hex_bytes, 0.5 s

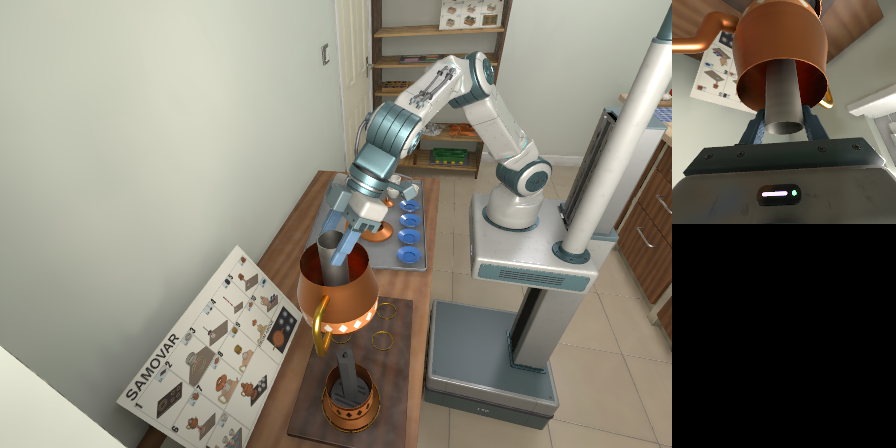R -42 388 436, -51 83 -23, 42 1 -91, 50. Camera 827, -5 61 79, 100 8 0

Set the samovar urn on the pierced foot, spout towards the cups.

708B0F8AA810806827A23
